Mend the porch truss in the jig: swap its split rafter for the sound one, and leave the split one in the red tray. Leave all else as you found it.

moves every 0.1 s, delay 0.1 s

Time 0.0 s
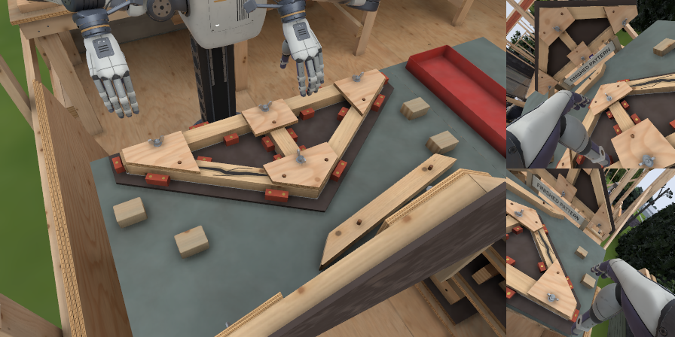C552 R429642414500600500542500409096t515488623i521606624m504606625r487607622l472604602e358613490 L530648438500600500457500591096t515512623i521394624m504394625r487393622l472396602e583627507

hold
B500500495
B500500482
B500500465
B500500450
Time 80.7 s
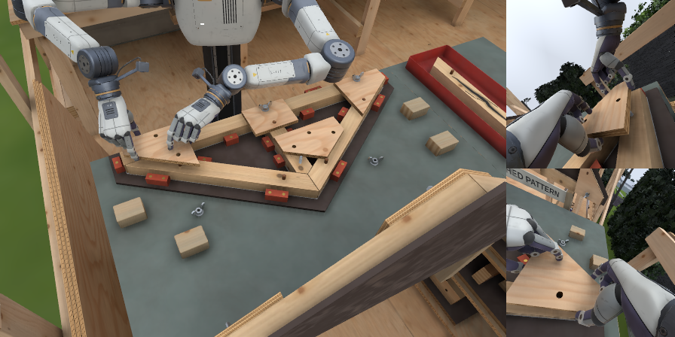C552 R426681408517599503514500401046t515505625i515587625m506545563r490542556l478541551e355625489 L455681410463582456553557563032t515485624i515421625m506456575r490460567l479461560e563663475

hold
R499503501 L499504501500500501500
R498505502499499501500 L498507501499499501500
R499508501 L498509501
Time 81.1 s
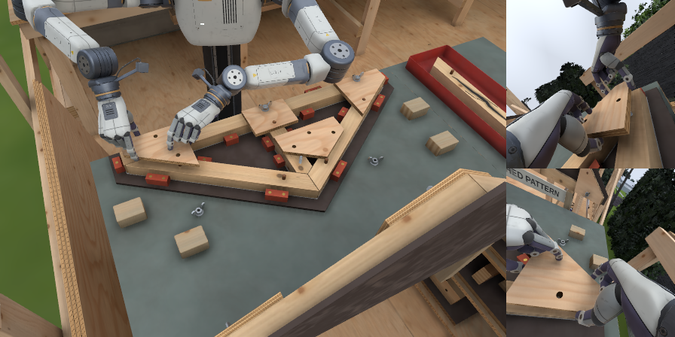C552 R426682409516599502515500401046t515505625i515587625m506545563r490542556l478541551e354625489 L454683410463581455552558563032t515486624i515421625m506456575r490460567l479461560e563665476

R499508500t499510500r499501500l500501500 L499508501
R500509500 L500508500
R500508500 L500509500t500500501
R500508500 L500508500t499500501
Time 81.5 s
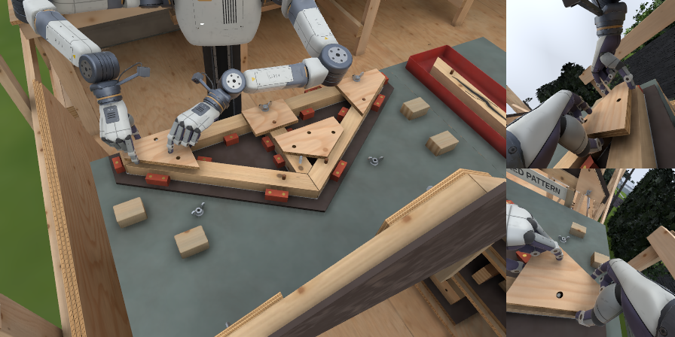C552 R426686409516599502515500401046t515505625i515587625m506545563r490543556l478542551e354626489 L454687410463581455552558563033t515487624i515421625m506456575r490460567l479461560e563668476

R500507500 L500507500
L500505500
Lt500498500
hold
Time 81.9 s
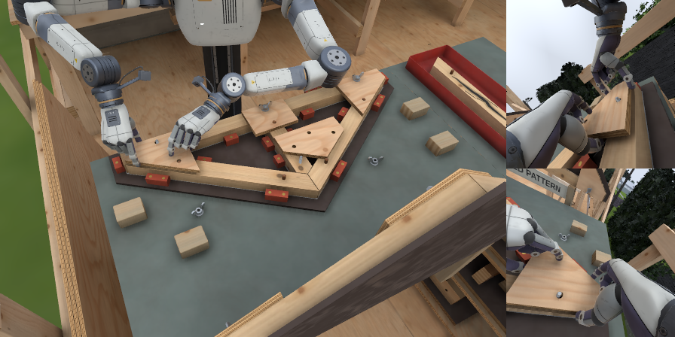C552 R426687409516599502515500401046t515505625i515587625m506545563r490543556l478542551e354627489 L454688410463581455551558563033t514487625i515421625m506456575r490460567l479461560e562669477

hold
R500500500 Lt501497499
hold
R500502500 L500502500
R500504501 L500504500
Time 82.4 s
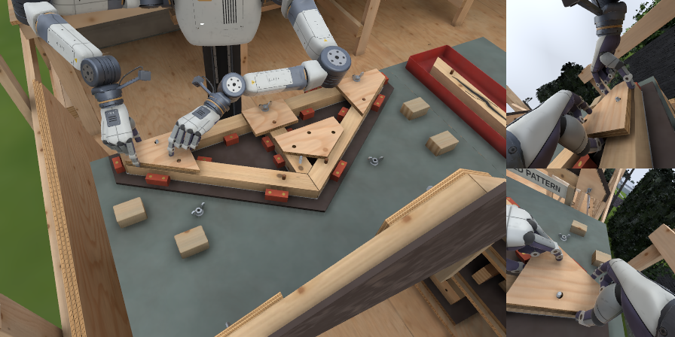C552 R426687408516599502515499401046t515505625i515587625m506545563r490543556l478542551e354627489 L454688410463581455552558563032t515485624i515421625m506456575r490460567l479461560e562669477

R500505501 L500505500t500499500
R500505500 L500504500
hold
L500501500
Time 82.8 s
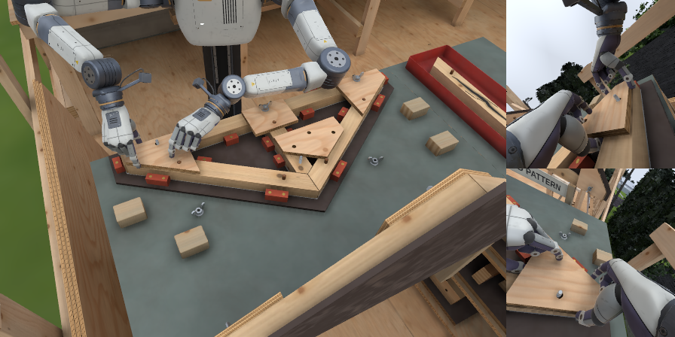C552 R426689409516599502515500401046t515505625i515587625m506545563r490543556l478542551e354628488 L454690410463581455551558563032t515485624i515421625m506456575r490460567l479461560e562671477

hold
R500501500
Rt500507500i501492500 Lt500506500i500494500
Rt500502500i500497500 Lt500507500
Rt500499500i500501500 Lt500507500
Rt500497500i500503500 Lt500503500
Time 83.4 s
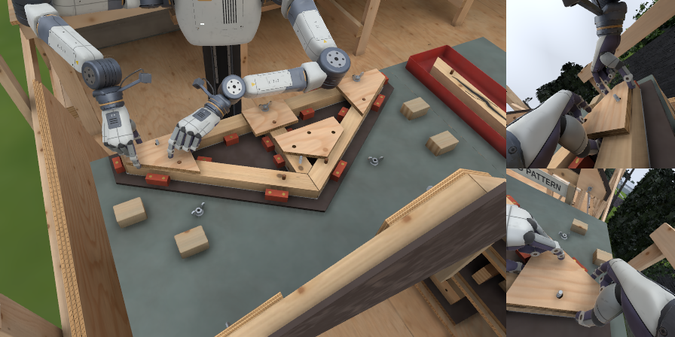C552 R426689409516599502515500401049t515503624i514589625m506545563r490543556l478542551e354628488 L454690410463581455551558563041t515492624i515415625m506456575r490460567l479461560e562671477

Rt500495500i500505500
Rt500492500i500509500m500499505r500498503l501498502
Rt500495500i500507500m500498507r501497504l501498503
Rm500499508r500498507l501498506
R500498500m500500506 L501500500
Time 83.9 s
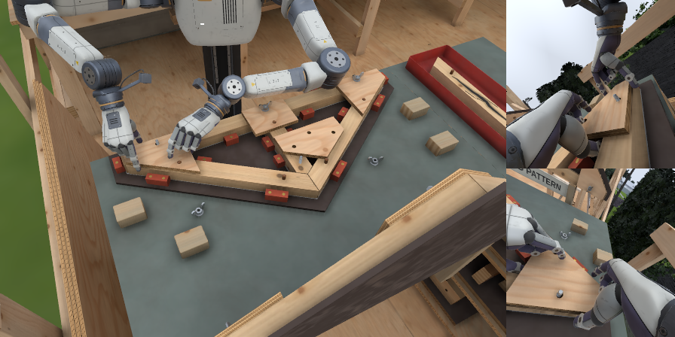C552 R426689409516599502515500401059t515496624i514598625m506543568r490541559l479540554e354628488 L454690410463581455551558563042t515492624i515415625m506456575r490460567l479461560e562671477

R501491500m500501504r500500504 L508500503
R504483500r500500502l500500502e502491500 L514496506e516494505
R515478502500500499500m500500501r500500502l500500502e507487496 L512482506e514484501
R528478503500500498500m500500501 L509468504501499501500
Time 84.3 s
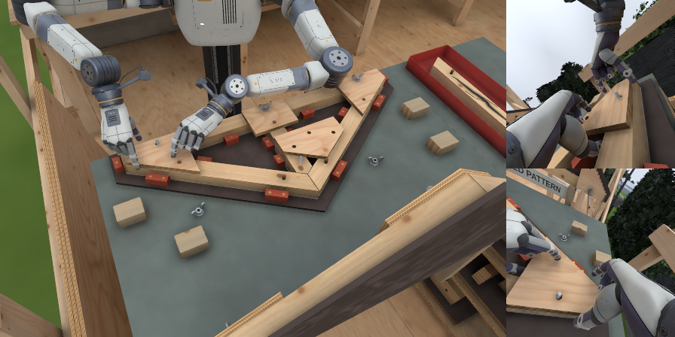C552 R427685409516599502515499401059t515497625i514598625m506544573r490540564l479539558e355625488 L458689412463581455551558563042t515492624i515415625m506456575r490460567l479461560e567668478

R539486504501500498500r500500501 L519468505503494502500
R545494504501500497500 L535476507506488504500
R549500505501500497500e525492479 L547488509509484506500e530497517
R550500505500500497500e528491479 L552496511510482506500e532499521
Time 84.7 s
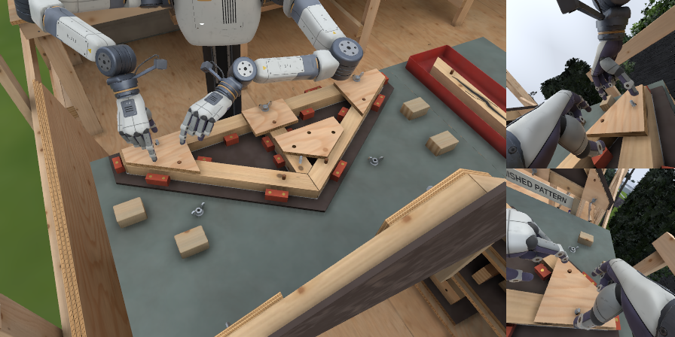C552 R446680411521598503515500401059t515497625i514598625m506544574r490540566l479539559e364621481 L471677415465583456538556574042t515492624i515415625m506456575r490460567l479461560e575663482

R549500506500500497500e529493479 L554500512510482506500e532501523
R547500505501500496500e529496480 L553500512510482506500e530501524
R547501505501500496500e531497481 L553500511510481506500e529498525
R548500504500500497500e533497482 L553500511510481506500e528495526
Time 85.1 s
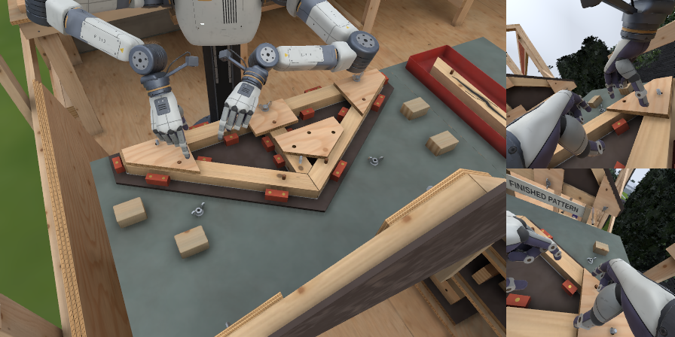C552 R466680413525597504515500401059t515497625i514598625m506544574r490540566l479539559e376619472 L493677420468585459511546588042t515492624i515415625m506456575r490460567l479461560e588663492

R548500505500500497500e534498483 L554500512510481506500e527494527
R548500505501500496500e535499484 L554500512510482506500e526493528
R548500505501500496500 L554500512510482506500e524492529
R548500505500500497500 L554500511510481506500e524490530
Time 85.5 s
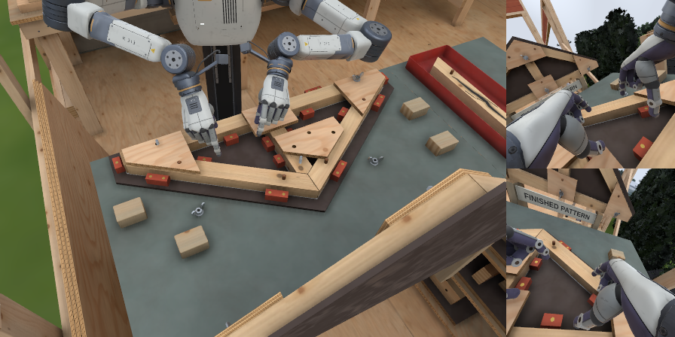C552 R484680415529596505515500401059t515497625i514598625m506544574r490540566l479539559e391618466 L513677425470588462487535593042t515492624i515415625m506456575r490460567l479461560e599661504

R548500505500500497500 L554500511510481506500
R548500505500500497500 L554499511510481506500
R547501505501500497500 L554500511511482506500
R547500505500500496500e539503494 L554500511510482506500
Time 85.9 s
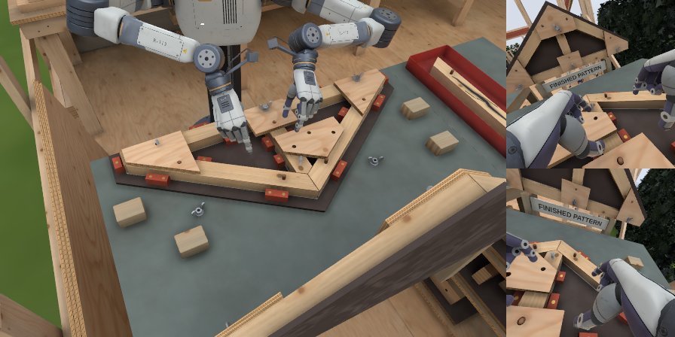C552 R507680418533594506515500401059t515497625i514598625m506544574r490540566l479539559e407620461 L539677431472590468456517588042t515492624i515415625m506456575r490460567l479461560e607657517

R547500505500500496500e540502496 L554500511510481506500
R544500504500500497500e537503498 L551501511509482506500
R534500503 L538504508507487504500
R523500502500501498500 L524508505505492502500
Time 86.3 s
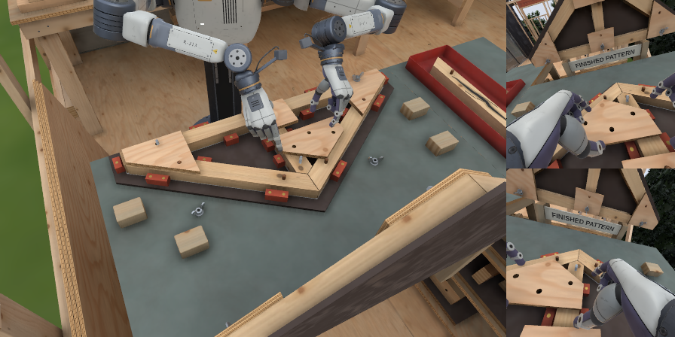C552 R523680419537593506515500401059t515497625i514598625m506544574r490540566l479539559e423621460 L558677435471592472436503577042t515492624i515415625m506456575r490460567l479461560e612653528

R511500501 L510507502
R503501500500500499500 L503503500501499500500
R500500500 L499500500
hold
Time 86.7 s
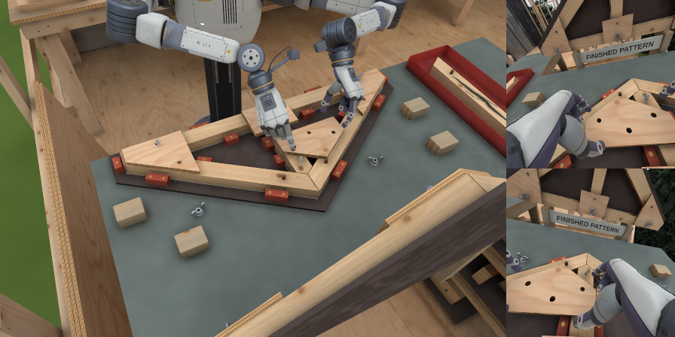C552 R528680420539592506515500401059t515497625i514598625m506544574r490540566l479539559e425622460 L562680436471592474433500574042t515492624i515415625m506456575r490460567l479461560e612653530

hold
hold
R500506500 L500506499t500511500i500488500
R500513499 L500513499
R500517499 L500518499t500509500
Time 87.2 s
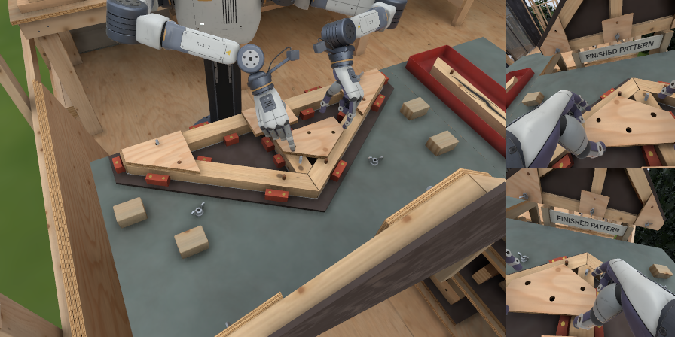C552 R528682420538592506515500401059t515497625i514598625m506544574r490540566l479539559e425624460 L562682436471592474433500574054t515500624i515405626m506456575r490460567l479461560e612653530

R500517499 L500518500
R500516501 L500516500i500499500
R500513501 L500513501
R500508500e502501500 L500508500
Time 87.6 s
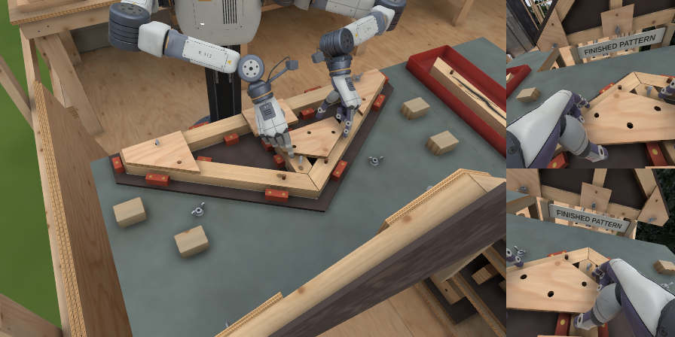C552 R528689420539592506515500401059t515497625i514598625m506544574r490540566l479539559e425627459 L562689436471592474433500574059t515504624i515403625m506456575r490460567l479461560e612655531

hold
hold
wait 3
R500499500
hold
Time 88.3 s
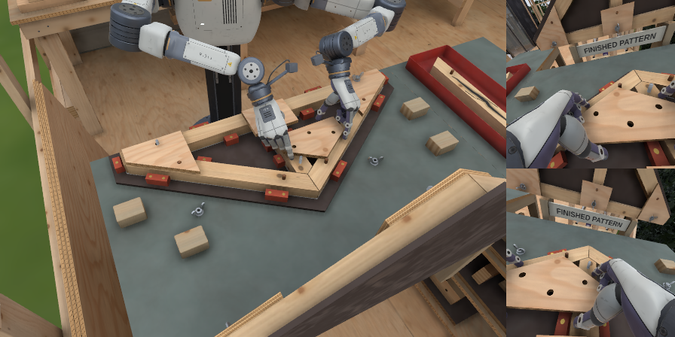C552 R528689420539592506515500401059t515496625i514598625m506544574r490540566l479539559e426627459 L562689436471592474433500574059t515504624i515403625m506456575r490460567l479461560e612655531

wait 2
Rt500510500i500489500 Lt500495500i500510500
Rt501504501i501495501m500500499
Rt500502500i500497500m500500501 Lt500495500i500504500
Rt500502500i500497500m500500501 Lt500495500i500498500
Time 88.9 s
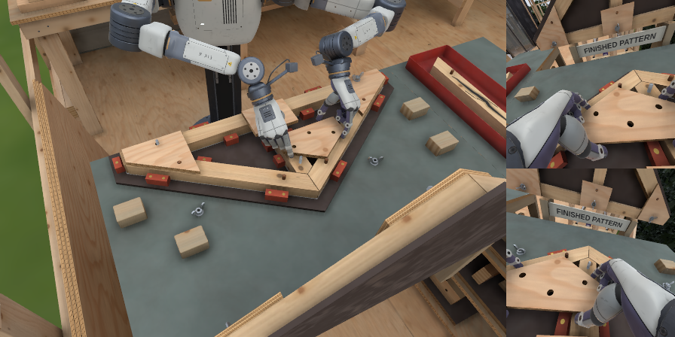C552 R528689420539592506515500401051t515502625i515591626m506544574r490540566l479539559e426627459 L562689436471592474433500574050t515499624i515411625m506456575r490460567l479461560e612655531

Rt500501499i500498499 Lt500498500i500502500r500500499l500500499
Rt500502500i500497500 Lt500495500i500508500m500500498r500500498l500500498
Rt500503500i500502500m500500499 Lt500491501i500512500m500500497r500500497l501500497
Rt500502500i500497500 Lm500500497r500500497
